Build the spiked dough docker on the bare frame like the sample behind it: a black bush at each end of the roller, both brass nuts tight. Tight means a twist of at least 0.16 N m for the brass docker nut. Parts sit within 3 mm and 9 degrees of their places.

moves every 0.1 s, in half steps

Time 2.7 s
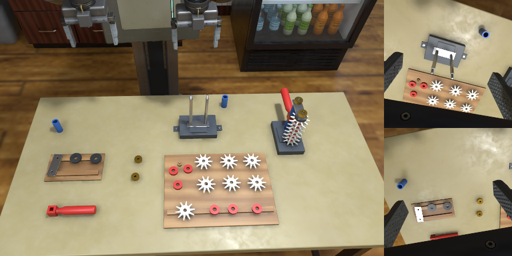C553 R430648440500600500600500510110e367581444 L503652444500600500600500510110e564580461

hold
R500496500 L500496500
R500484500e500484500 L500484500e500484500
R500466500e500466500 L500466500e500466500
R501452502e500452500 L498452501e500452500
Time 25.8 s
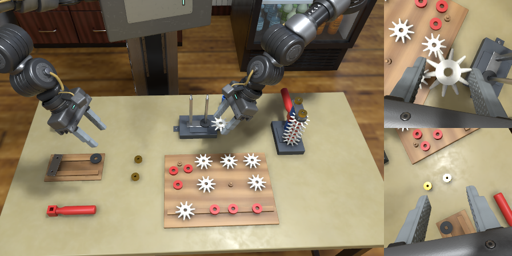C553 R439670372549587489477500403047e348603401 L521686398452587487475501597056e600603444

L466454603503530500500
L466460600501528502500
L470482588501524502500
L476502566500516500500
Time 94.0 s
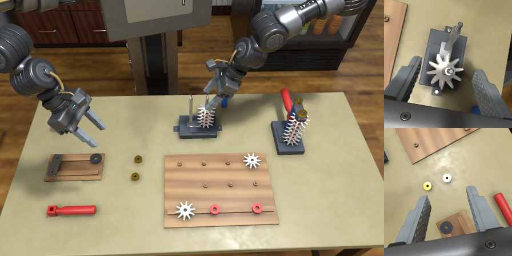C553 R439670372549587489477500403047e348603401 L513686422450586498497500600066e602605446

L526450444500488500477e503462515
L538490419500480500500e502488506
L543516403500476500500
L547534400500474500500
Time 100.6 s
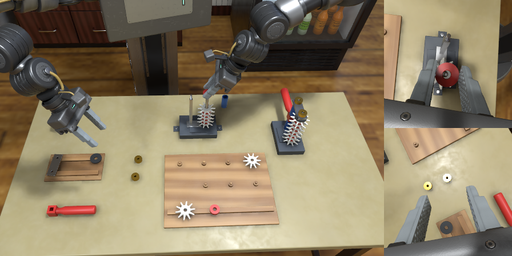C553 R439670372549587489477500403047e348603401 L512681423450586505509500600029e600601445

L500550500
L500560500
L500564500e492540486
L500548500e492526489
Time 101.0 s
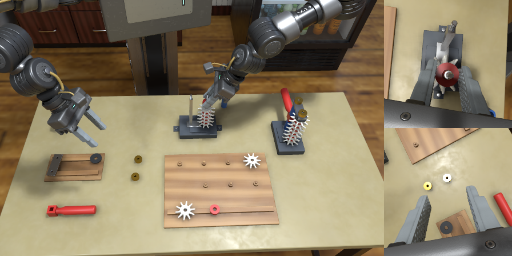C553 R439670372549587489477500403047e348603401 L512693423450586505509500600029e600609442

L500526500499500498515e495516493
L500508500499500498510
hold
hold
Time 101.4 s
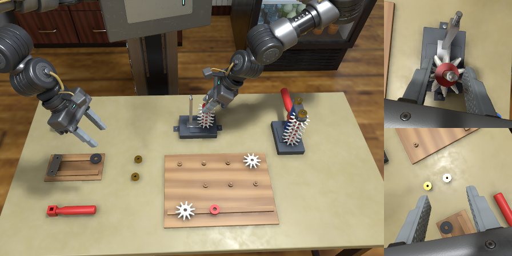C553 R439670372549587489477500403047e348603401 L512696423450587505509500600039e599611442

hold
hold
L500476500
L499448496500496500500
L496420481500486500500
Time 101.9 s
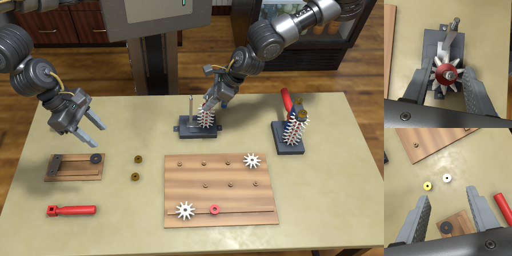C553 R440670372549587489477500403047e348603401 L512692422450587504508500600039e599607442

L493412463500476500531
L486428432500470500500e482448496
L481460405500468500500e465472476
L477496389500468500500e456498460
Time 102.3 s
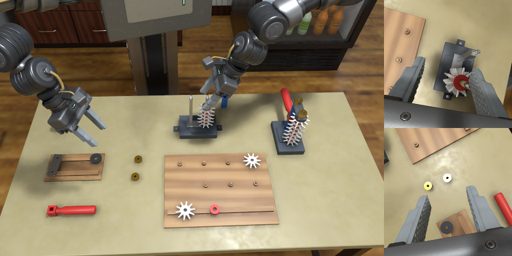C553 R440670373549587489477500403047e348603401 L509678410450587495489500599065e596598442

L477520386500468500500e452520453
L480540389500468500500e455532454
L480548394498468501500e450540454
L480554396498468501500
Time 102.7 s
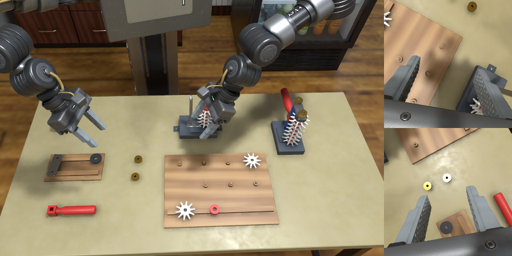C553 R439670372549587489477500403047e348603401 L505684388452587485468499595070e586603432

L481558398497468500500
L481562398499468498500
L482562400499468498500
L482564400499470498500
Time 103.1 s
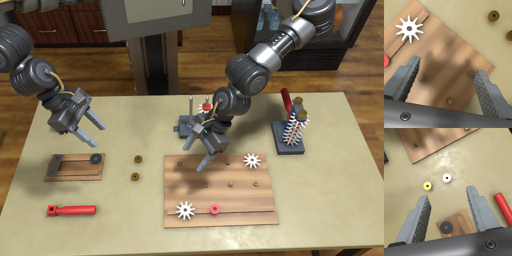C553 R439670372549587489477500403047e348603401 L501695367457587475448499586070e574613424

L482566402497468500500
L481568405497468500500
L483568411497470500500
L488564432499478498500
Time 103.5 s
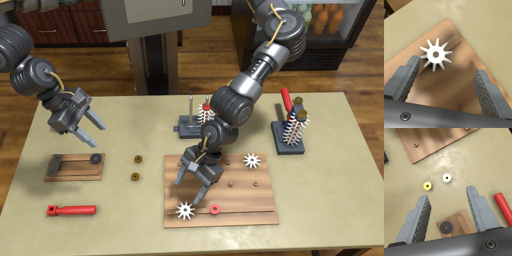C553 R439670372548587489477500403047e348603401 L497708348464587466431499573070e557625418

L493554459499486498500
L497532482
L501512494
hold
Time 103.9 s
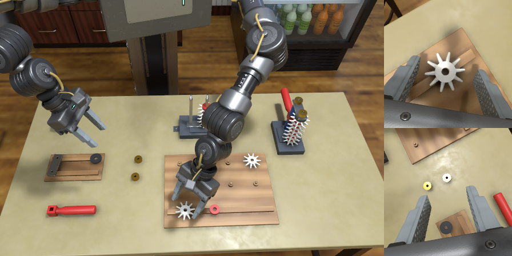C553 R439670372549587489477500403047e348603401 L496715342466587464427500568070e549631417

hold
hold
L500518500
L500534500
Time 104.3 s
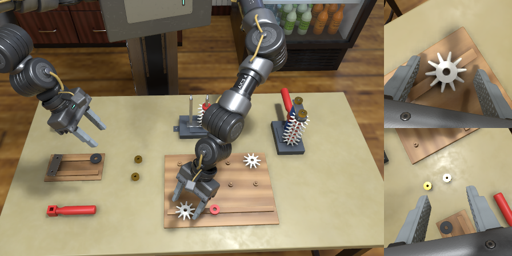C553 R439670372549587489477500403047e348603401 L496718342466587464427500568070e549632417

L501538502
L500530500498502501500
L500518500
hold
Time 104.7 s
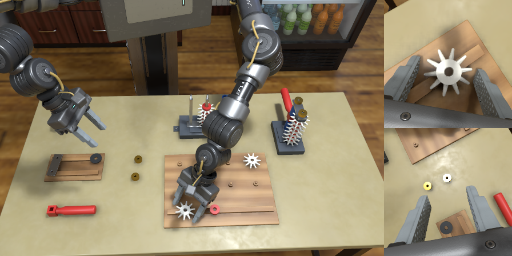C553 R439670372549587489477500403047e348603401 L496723342466587463427500569070e548636417

hold
L500500500500500500460
L500500500500500500460
L500500500500500500460
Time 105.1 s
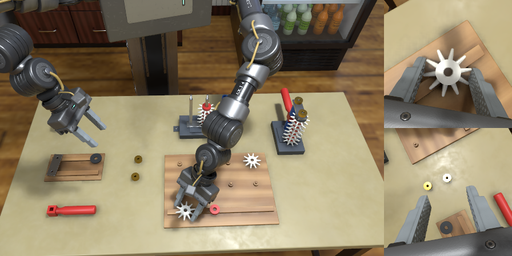C553 R439670372549587489477500403047e348603401 L496723342466586463428500569056e547636417

L500500500500500500490
L500500500500500500490
L500500503500500500490
hold
hold
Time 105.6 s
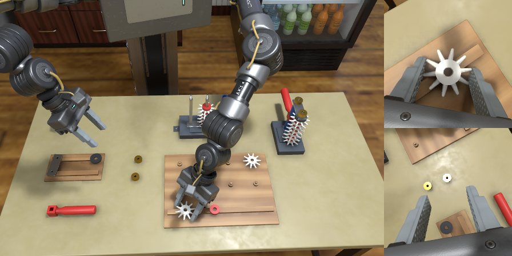C553 R439670372549587489477500403047e348603401 L496723342466587463427500569056e548636417

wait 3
L500478500
L501454502
L504426517500508500500
L508414536502518499500
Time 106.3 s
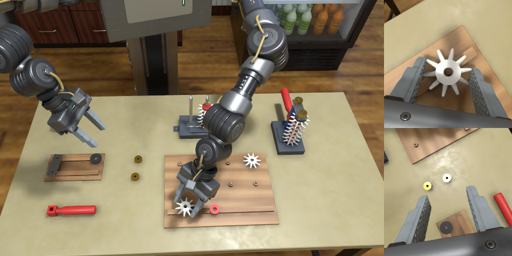C553 R439670372549587489477500403047e348603401 L496715343465587464429501570056e552631417

L512412558501524502500
L515424576501526502500
L518438588501528502500
L520444596503528500500e574442531
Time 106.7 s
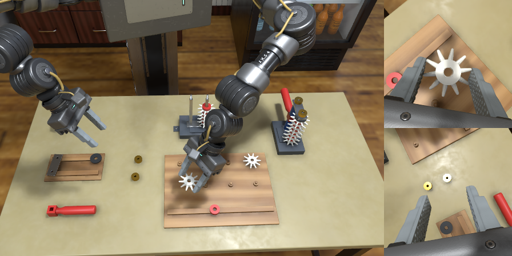C553 R439670372549587489477500403047e348603401 L499700357459586470441501581056e567618421

L521450601503528500500
L521454601502528499500
L521458601502528499500
L520460604501528502500
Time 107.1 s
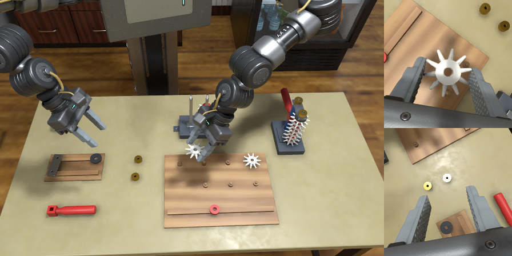C553 R439670372549587489477500403047e348603401 L503690377455587478458501591056e581608428

L521462605501528502500
L522464607503530500500
L521466605503530500500
L520468606503528500500e544468545
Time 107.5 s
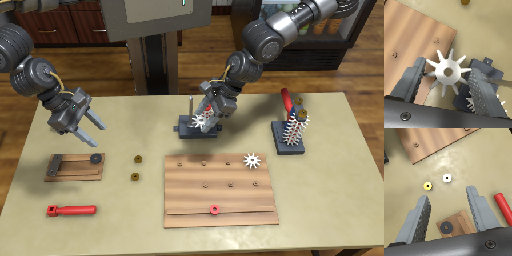C553 R440670372549587489477500403047e348603401 L508683398451586488476501597056e592602437

L521470608502528499500
L521476605502528499500
L518494590501522502500
L513510567501514502500
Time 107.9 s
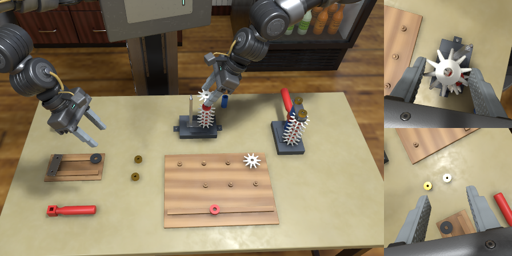C553 R439670372549587489477500403047e348603401 L512678418450587496493501600056e600598446

L507516537503508500500
L504514512
L501508502
hold
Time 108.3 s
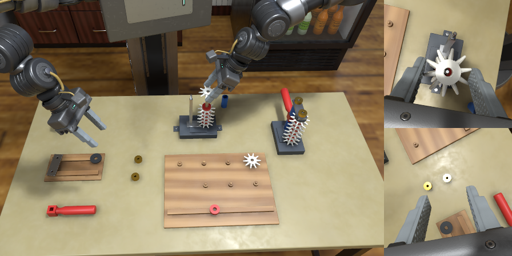C553 R439670372549587489477500403047e348603401 L513681423450587499497499600056e602600447

hold
hold
hold
L498510501
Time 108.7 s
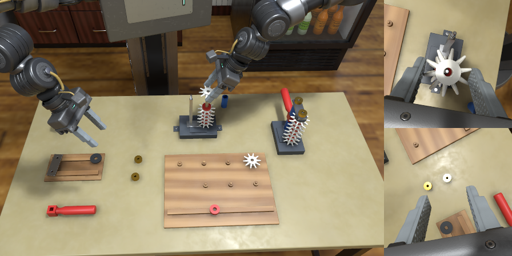C553 R440670372549587489477500403047e348603401 L513681423450587499497500600056e602600447

L498524501
L498540501
L500548500e500532490
L500552500e500534490
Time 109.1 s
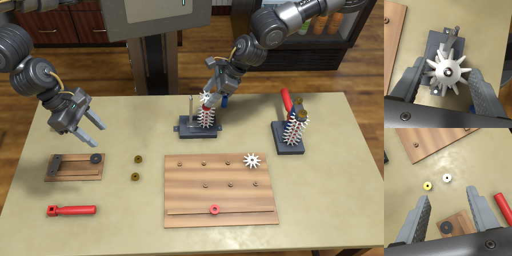C553 R439670372549587489477500403047e348603401 L513688423450587499497499600056e602606445

L501550502e496534491
L500536500
L500522500499500498514
L500508500497500500510
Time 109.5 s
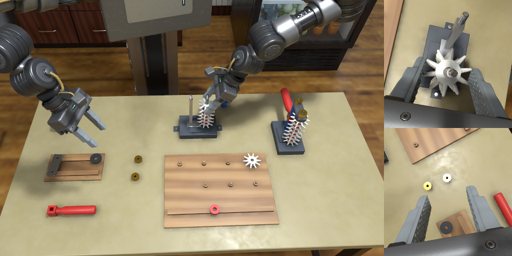C553 R440670372549587489477500403047e348603401 L513696423450587499497500600061e601611443

hold
hold
hold
hold
R523510494500500500496 L502476499
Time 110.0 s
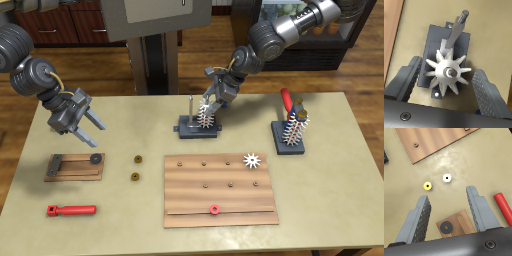C553 R439670372549587489477500403047e348603401 L513696423450587498497500600066e601611444

R547522483500502500500 L507456495
R576536473 L532460470500506500500
R593544468500502500500 L560484443503512500506
R603550466500502500500 L576506424501516502500
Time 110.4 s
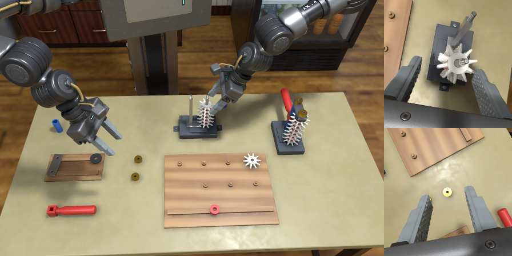C553 R453676368548587489477500403043e361605391 L518689417450587500501500600066e603606447

R604552463500504500500e602520447 L579522424500516500500e500500500
R604550463e605522454 L577534425500516500500e487504485
R602548464e607526460 L574536425499516498500
R602548464499502498500e607534468 L574544428499516498500
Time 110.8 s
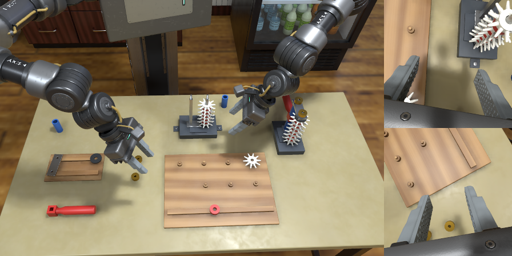C553 R473686360548587488475501403043e382610382 L534695402450586506512500599072e602607445

R604550463499504498500e607534475 L570550430499516498500
R602552464 L565562436500516500500
R602552464 L556572445500516500500
R599552463497504500500 L538570463499512498500
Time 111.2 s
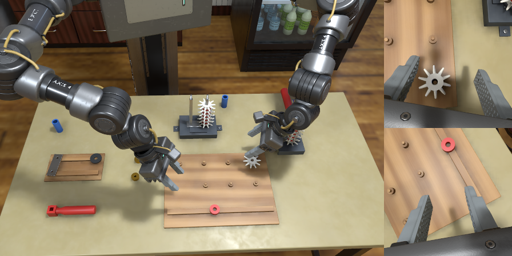C553 R494697353548587488474501404043e404617377 L547707388451586512524500597072e593613436

R598554465 L517560483
R596556469 L504534495499502498500
R591558469500502500500 L502512499
R571556476
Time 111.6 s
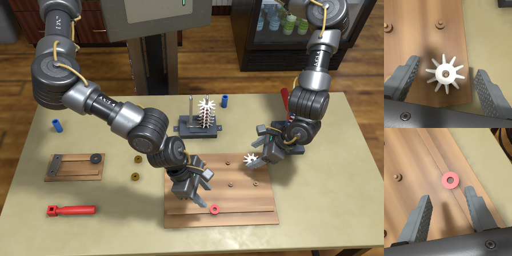C553 R513709346548587487472501404043e427626379 L549715386452586514527500596072e589619433

R546548482497502500500
R520530490497502500500
hold
hold
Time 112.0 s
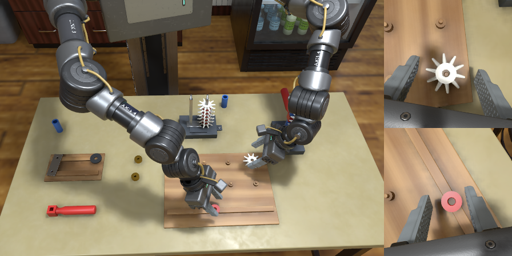C553 R520715344548587486471500404043e436632382 L549715386452587513527500596072e589619433

hold
hold
R502514499 L500516500
R500528500 L500530503
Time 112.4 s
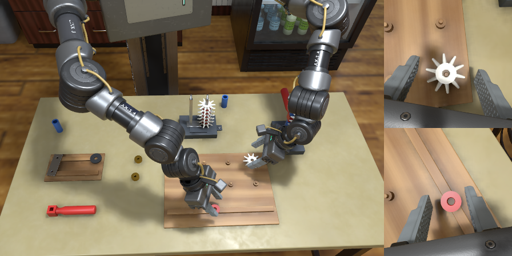C553 R520716343548587486471500404043e436632382 L549716386452587513527500596072e589619433

R500534500 L500534503
R500526500 L500526500
R500514500 L500514500
L498506501
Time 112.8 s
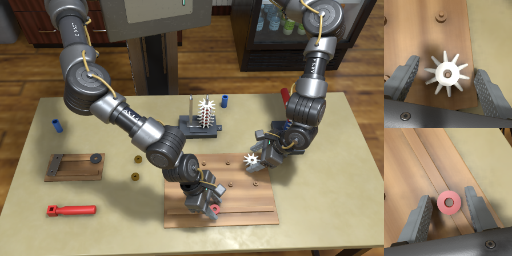C553 R520721343548587486471500404043e437636383 L550721386452587513527500596072e588623432

hold
hold
R500500500500500500460 L500500500500500500460
R500500500500500500460 L500500500500500500460
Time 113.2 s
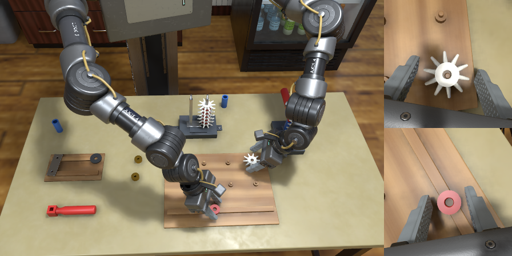C553 R520721343548587486471500404043e437636383 L549721386452587513527500596070e588623432

R500500500500500500460 L500500500500500500460
R500500500500500500463 L500498500500500500460
L500498500500500500490
L500500500500500500490
L500500500500500500490
hold
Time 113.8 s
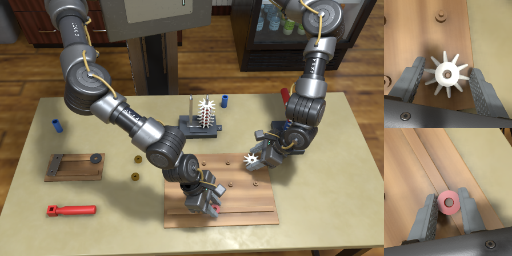C553 R520722343548587486471500404027e438636383 L549721386452587513527500596058e588623432

hold
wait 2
R498476501
R499450508
R497428534500502500500
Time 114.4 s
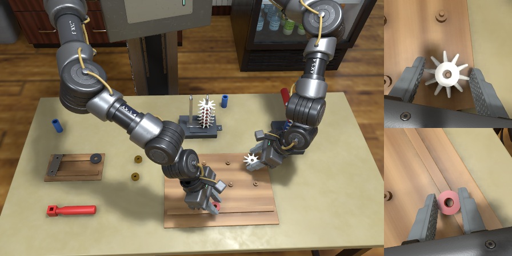C553 R520715344548587485471500404027e436633382 L550721386452587513527500596058e588623432

R496426567
R494428588500502500500
R494434598
R495442602
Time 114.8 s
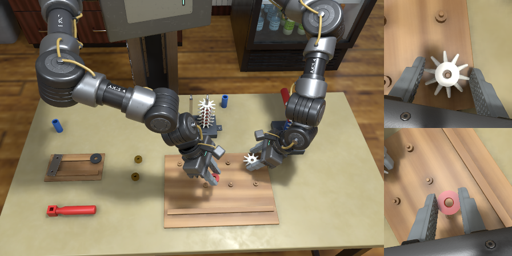C553 R518701362548586484469499405027e427624379 L549721386452587513527500596058e588623432

R494446605503502500500e490458497
R494448605e500458500
R492448606501502502500e512456503
R492450606500502500500e522456506
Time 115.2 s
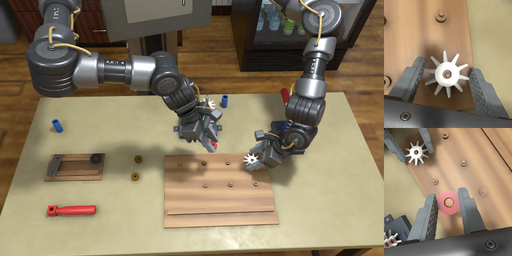C553 R517691383547586484468500405027e426615379 L549721386452587513527500596058e588623432

R494450608500502500500e531456510
R494452608501502502500e539452514
R494454608501502502500e551448520
R495458610501504502500
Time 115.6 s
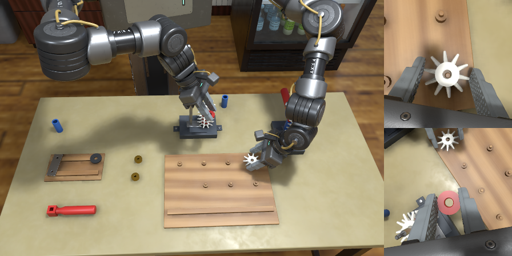C553 R516681404548586483466500406027e433606381 L549721386452587513527500596058e588623432

R495462610
R496482594
R495500572
R497512541
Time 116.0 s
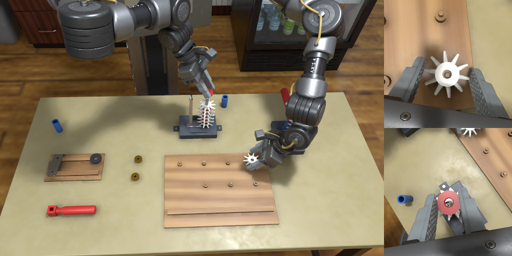C553 R515678422547587483465500406027e446598388 L550721386452587513527500596058e588623432

R499512516
hold
hold
hold
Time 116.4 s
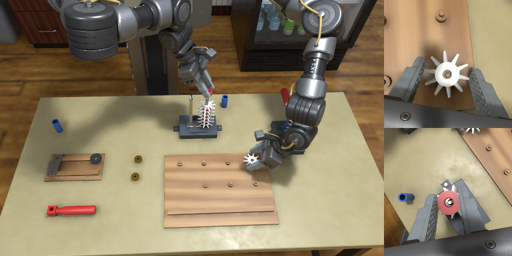C553 R515679422547587483465500406027e448599388 L549721386452587513527500596058e588623432

R498512501
R498524501
R500540500
R500548500
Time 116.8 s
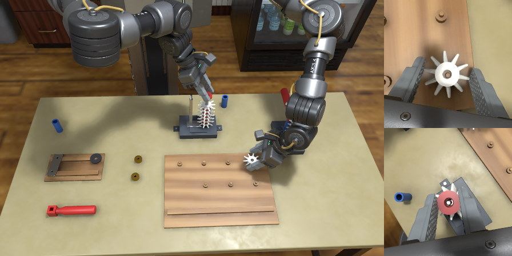C553 R515685422547587483465500406027e449603388 L549721386452587513527500596058e588623432

R500548500
R500540500500502500514
R500524500500500500512
hold
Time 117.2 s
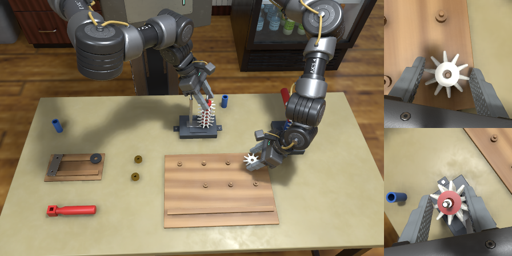C553 R515692422547587483465500406040e450611387 L550721386452587513527500596058e588623432

hold
hold
hold
R498476501 L498480501
R497452500500500500512e497446507 L497456502
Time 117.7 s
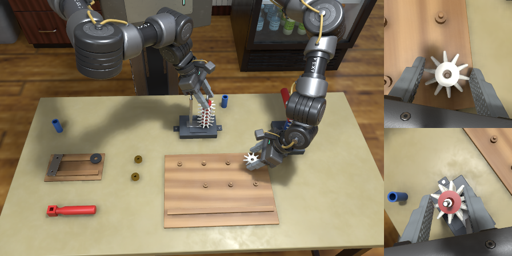C553 R515689422547587483465501406039e450610387 L549719386452587513527500596058e588623432

R485428493e481426504 L491426509
R467426489 L484410519
R437450477 L469406532
R411484465 L456414541
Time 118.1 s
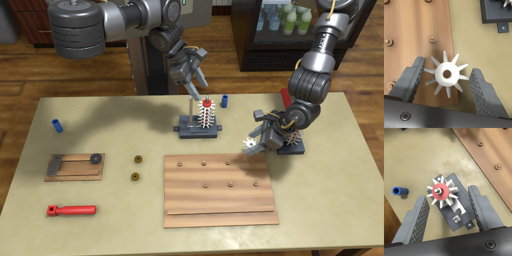C553 R506677419547587483465500406051e442597386 L545702391452587513526501596058e593611436

R397508458500498500500 L446424551
R398514460 L442434554
R412514467 L447448550501502502500
R428514475 L455460544
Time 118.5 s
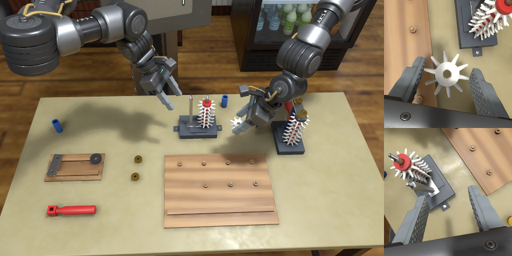C553 R487680412547586483466500406051e419601380 L534690401452587513527500596058e598603442

R440514479500498503500e423478499 L462466540
R447514481501496502500e445410522 L466470534
R454510484e476358542 L469474532
R455508485e509350557 L472478530
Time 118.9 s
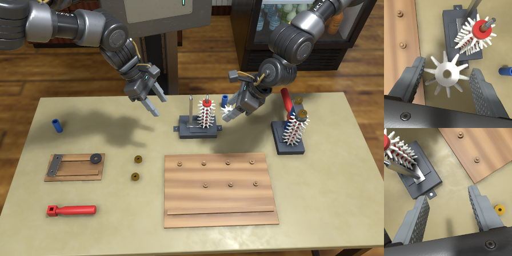C553 R476683408547587484468500405051e408587383 L527684408452587513527500596058e599600444

R457506481e534368564 L474480529
R457504474e504428539 L473480527
R439510470503500500500e422500501 L461474538
R416520464503498500500e347556482 L441466552
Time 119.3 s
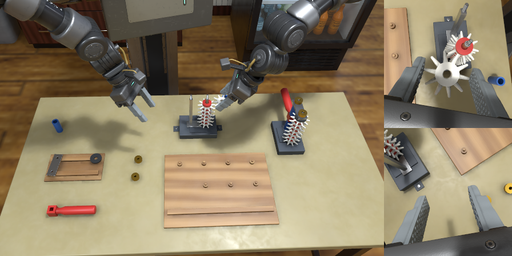C553 R466684403547587485468501405051e405572390 L521679415451586513527501596058e600597445

R397530463499498498500e315582489 L436478555502502499500
R396532464e311594510 L445494547
R400538466e314606532 L470510531
R407542463500498500500e325614554 L492514513
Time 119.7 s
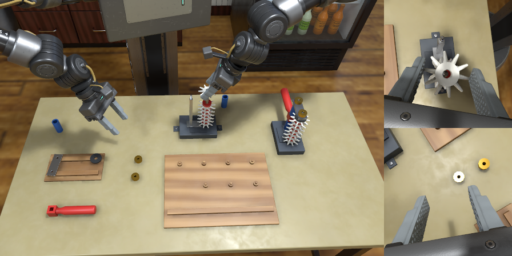C553 R445691396548586484469500405051e368590392 L512678423452587514528500596058e597596443

R410550464e347614568 L501510502
R410558464e379608572
R419572469498498501500e412604563
R434582476e438592551 Le500498500
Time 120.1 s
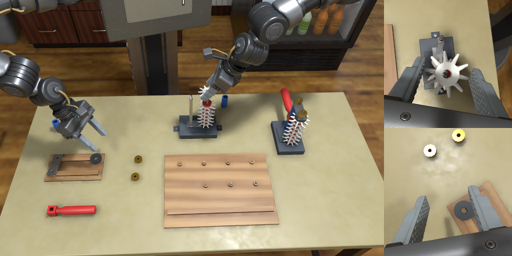C553 R428704389548586485471500404051e342612405 L512679423452587514528500596058e597597443

R457582484e467574533
R479568491e489550513
R492542496500500500500e501528502
R497518500e500510500
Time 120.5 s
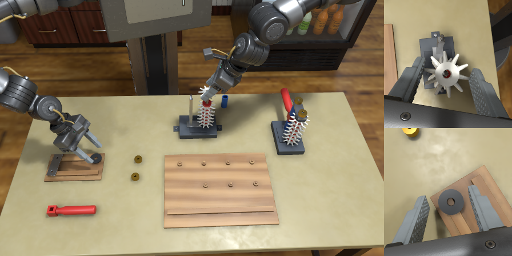C553 R424716388548587486471500404051e338623409 L512679423452587514528500596058e597597443

hold
hold
hold
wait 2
R503498500
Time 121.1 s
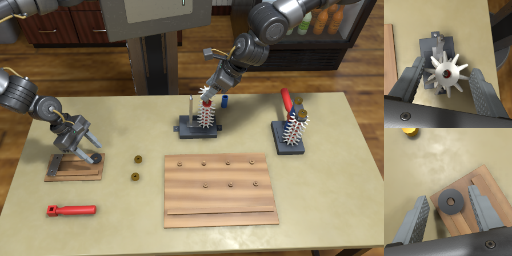C553 R424716388548587485471500404051e338624410 L512679423452587514528500596058e597597443

hold
hold
hold
R500516500 L500510500
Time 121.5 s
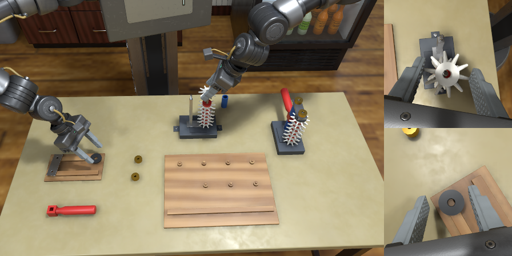C553 R424716388548586485471500404051e338624409 L512679423452587514528500596058e597597443

R500530500e504526499 L500522500
R500534500e504528499 L500530500
R500526500e503522500 L500530500
R500514500 L501524502
